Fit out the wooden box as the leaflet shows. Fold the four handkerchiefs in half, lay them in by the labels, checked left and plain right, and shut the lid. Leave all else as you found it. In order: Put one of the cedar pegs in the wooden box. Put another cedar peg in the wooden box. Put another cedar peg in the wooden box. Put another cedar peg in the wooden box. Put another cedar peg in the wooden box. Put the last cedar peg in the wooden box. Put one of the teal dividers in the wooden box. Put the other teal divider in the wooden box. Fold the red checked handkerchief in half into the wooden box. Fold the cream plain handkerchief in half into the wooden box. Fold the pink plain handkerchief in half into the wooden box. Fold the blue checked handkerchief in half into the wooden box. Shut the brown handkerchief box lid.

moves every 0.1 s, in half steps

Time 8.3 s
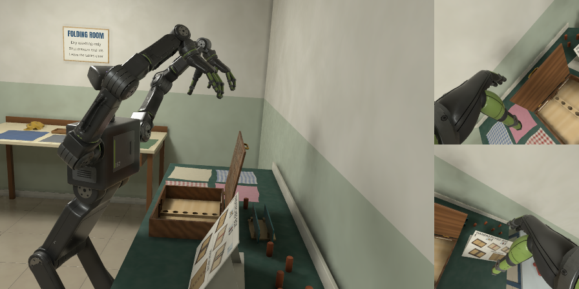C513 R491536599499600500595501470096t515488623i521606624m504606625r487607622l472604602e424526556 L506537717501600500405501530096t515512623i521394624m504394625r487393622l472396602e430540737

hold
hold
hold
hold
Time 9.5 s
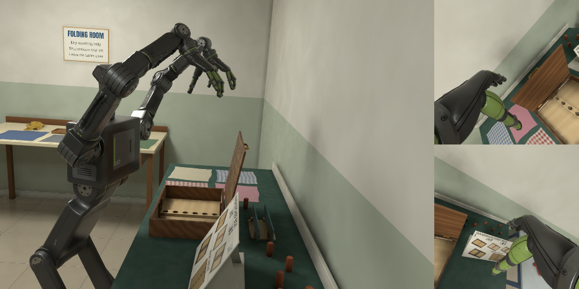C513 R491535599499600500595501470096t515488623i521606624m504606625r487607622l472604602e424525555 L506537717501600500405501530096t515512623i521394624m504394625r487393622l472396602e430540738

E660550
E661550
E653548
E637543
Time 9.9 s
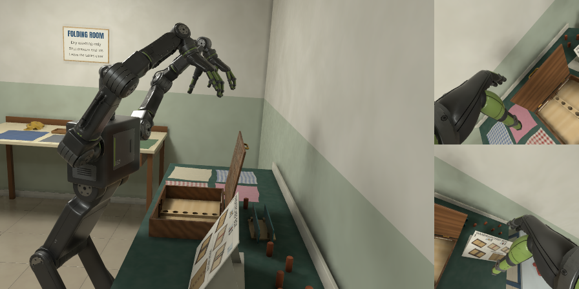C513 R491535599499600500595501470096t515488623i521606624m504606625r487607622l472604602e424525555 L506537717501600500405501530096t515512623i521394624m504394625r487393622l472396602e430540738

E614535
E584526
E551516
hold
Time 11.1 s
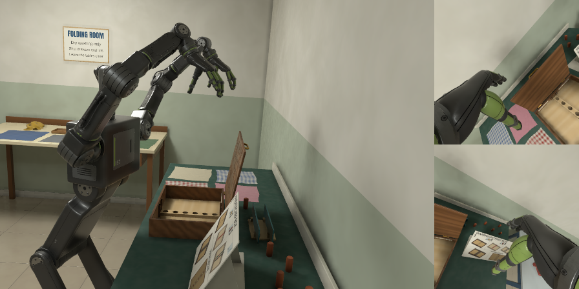C513 R491535599499600500595501470096t515488623i521606624m504606625r487606622l472604602e424525555 L506537717501600500405501530096t515512623i521394624m504394625r487393622l472396602e430539738

Ri502500500r501452490l503467506
Ri502500500m502500500r502438461l507440489
Rr502456449l507443460
Rl502471455
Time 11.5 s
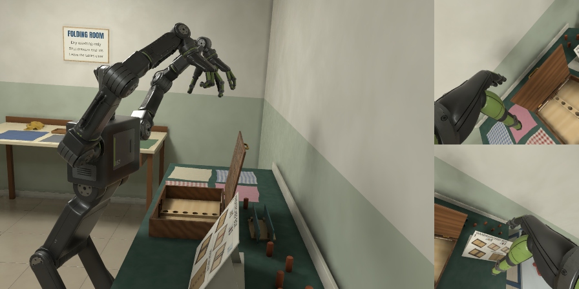C513 R491535599499600500595501470096t515488623i523606624m506606625r489540579l478538580e424525555 L506537717501600500405501530096t515512623i521394624m504394625r487393622l472396602e430539738

Rr501498481
Rl500501489
Rr500500495l501500495
B501498505
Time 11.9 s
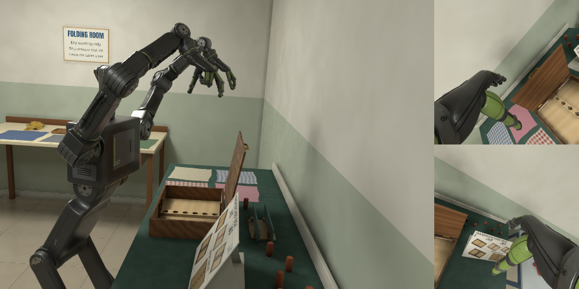C513 R491535599499600500595501470096t515488623i523606624m506606625r490540567l478539560e424525555 L506537717501600500405501530096t515512623i521394624m504394625r487393622l472396602e430539738

Rr500500499 B502495515
B504492527
B506489537
B508485547
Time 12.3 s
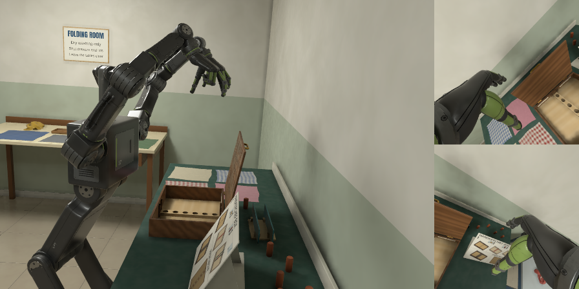C513 R494535604499600500598501479096t515488623i523606624m506606625r490540566l479539559e430525555 L498537723501600500402501521096t515512623i521394624m504394625r487393622l472396602e423539737

B509483556
B510481564
B511479570
B512477575
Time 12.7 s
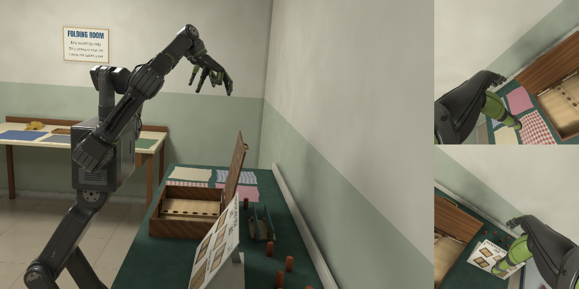C513 R499535616499600499600501498096t515488623i523606624m506606625r490540566l479539559e445525555 L480537733501600500400501501096t515512623i521394624m504394625r487393622l472396602e404539732

B513476578
B514476579
B513477579
B513477576
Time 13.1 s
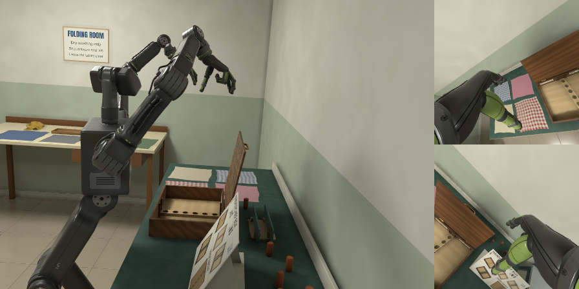C513 R502535631499600499598501522096t515488623i523606624m506606625r490540566l479539559e464525559 L455536740501600501402501478096t515512623i521394624m504394625r487393622l472396602e382539722

B512478572
B511480566
B509483560
B508485551
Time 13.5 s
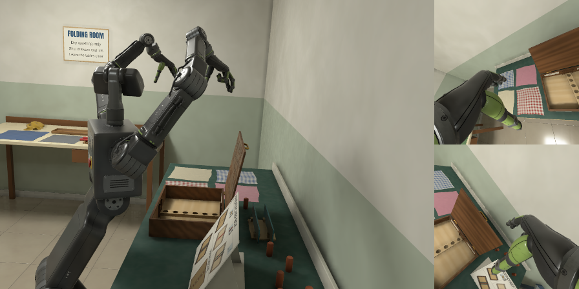C513 R501535644499600499591501541096t515488623i523606624m506606625r490540566l479539559e478525567 L435537742500600501409501459096t515512623i521394624m504394625r487393622l472396602e365540709

B507487542
B505490531
B503494520
B501497508
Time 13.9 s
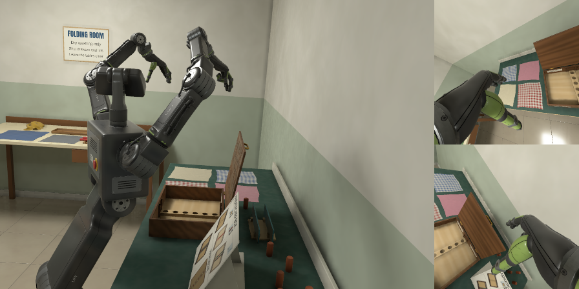C513 R500535649500600499588501548096t515488623i523606624m506606625r490540566l479539559e485525571 L426536741500600501412501452096t515512623i521394624m504394625r487393622l472396602e358540702

hold
hold
hold
hold
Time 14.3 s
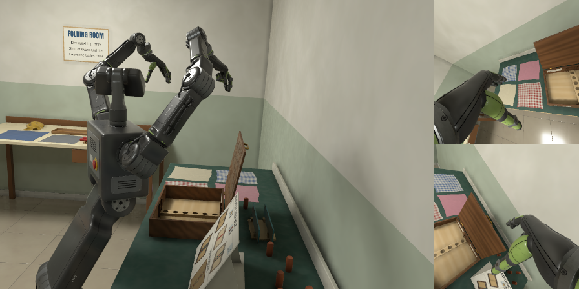C513 R500535649500600499588501548096t515488623i523606624m506606625r490540566l479539559e485525571 L426537742500600501412501452096t515512623i521394624m504394625r487393622l472396602e358540702

hold
E493499
R498498496 E472495
E440490
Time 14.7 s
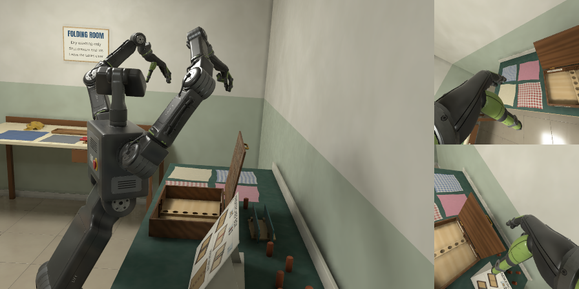C513 R500535649500600499588501548096t515488623i523606624m506606625r490540566l479539559e485525571 L426537741500600501412501452096t515512623i521394624m504394625r487393622l472396602e358539701

E407485
E381481
E369479
E374480
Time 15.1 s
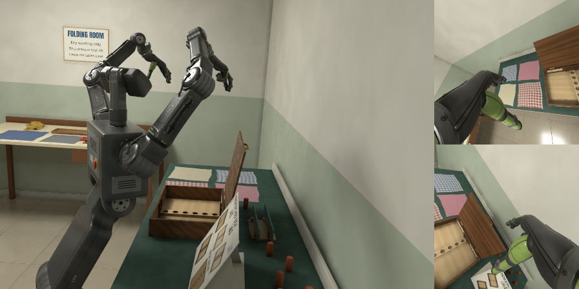C513 R500535649500600499588501548096t515488623i523606624m506606625r490540566l479539559e485525571 L426537742500600501412501452096t515512623i521394624m504394625r487393622l472396602e358539701

E394483
E428488
hold
hold
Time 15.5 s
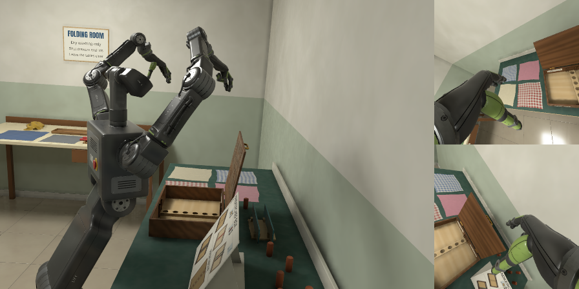C513 R500535649500600499588501548096t515488623i523606624m506606625r490540566l479539559e485525571 L426537741500600501412501452096t515512623i521394624m504394625r487393622l472396602e358539701

hold
hold
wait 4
R500500497501502501500
R503500497504506504500
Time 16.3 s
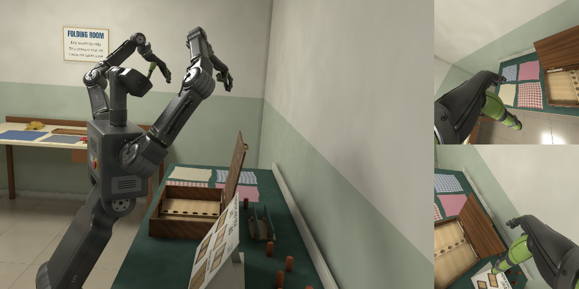C513 R500535649499600499588501547096t515488623i523606624m506606625r490540566l479539559e485525571 L426537741500600501412501452096t515512623i521394624m504394625r487393622l472396602e358539701

R507502498507510507500
R513504498510514507500
R516508498513518510500
R517508500514520514500
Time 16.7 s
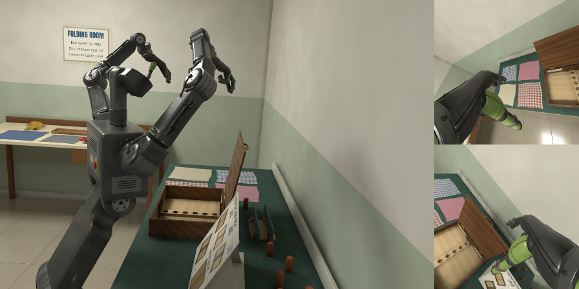C513 R502536650494600507592503538096t515488623i523606624m506606625r490540566l479539559e487526570 L426537742500600501412501452096t515512623i521394624m504394625r487393622l472396602e358539701

R521510501517524517500e508504494
R526512502520530519500e508504491
R528512502522534521500e513506493
R533514501522538524500e515510493
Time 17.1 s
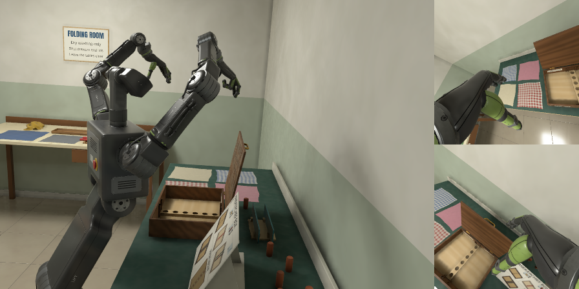C513 R507539652483596523597512519096t515488623i523606624m506606625r490540566l479539559e490528568 L426537741500600501412501452096t515512623i521394624m504394625r487393622l472396602e358539701

R537518499525542526500e518512490
R541520500526546528500e520514488
R544522498526548530500e520514488
R548522496528552532500e521514487
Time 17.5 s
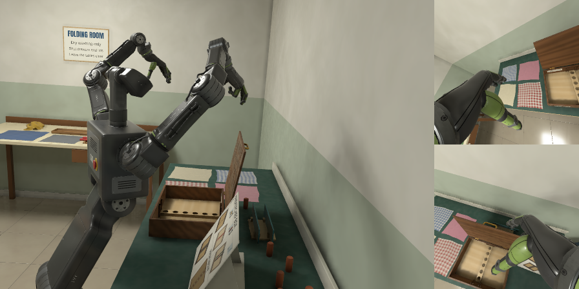C513 R516543653476585547594532490096t515488623i523606624m506606625r490540566l479539559e494530565 L426537742500600501412501452096t515512623i521394624m504394625r487393622l472396602e358540701

R551526493528558535500e522516485
R554530490526560536500e522516485
R558532489526564539500e521518484
R559536484526566542500e522520482
